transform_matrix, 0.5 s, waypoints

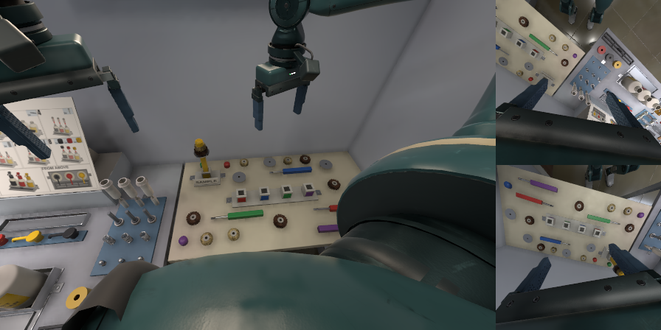R 391 -309 378, -2 -3 -100, -2 100 -3, 110. L 414 50 448, 0 0 -100, 0 100 0, 110. Base. Head -31 47. Camera 97 -41 621, 58 -35 -73, -52 -85 0
right matrix: -1.000 -0.021 -0.016 0.391 -0.020 0.999 -0.026 -0.309 0.016 -0.025 -1.000 0.378; gripper: 0.110
left matrix: -1.000 0.000 0.000 0.414 0.000 1.000 -0.001 0.050 0.000 -0.001 -1.000 0.448; gripper: 0.110
base: 0.000 0.000 0.000
head: -0.547 0.822

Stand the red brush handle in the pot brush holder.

right matrix: -0.961 -0.197 -0.193 0.332 -0.165 0.972 -0.170 -0.445 0.221 -0.131 -0.966 0.259
left matrix: -1.000 0.000 0.000 0.414 0.000 1.000 0.000 0.049 0.000 0.000 -1.000 0.448
